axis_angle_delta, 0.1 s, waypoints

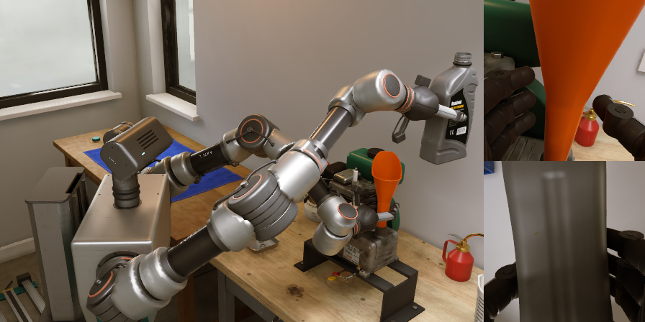R 800 -19 688, 84 42 -34, -45 89 0, 53, tips 0 -35 145, 23 35 146, 0 35 146, -23 36 146. L 724 119 381, 74 67 3, 66 -74 8, 51, tips 0 35 145, 23 -34 146, 0 -33 146, -23 -34 146. Base. Camera 295 -1149 1060, 3 92 -40, 100 -3 0

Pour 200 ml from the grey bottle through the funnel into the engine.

right position: 0.0 0.0 -5.0; rotation: -0.65 -0.48 0.59 5.8; gripper: 3.8; thumb: 0.0 2.7 -0.8; index: 0.0 -1.6 -0.3; middle: 0.0 -1.7 -0.4; ring: 0.0 -1.4 -0.2
left position: -3.1 -2.9 0.0; rotation: 0.11 0.99 -0.12 0.5; gripper: 5.2; thumb: 0.0 0.0 0.0; index: 0.0 0.0 0.0; middle: 0.0 0.0 0.0; ring: 0.0 0.0 0.0
base: 0.0 0.0 0.0
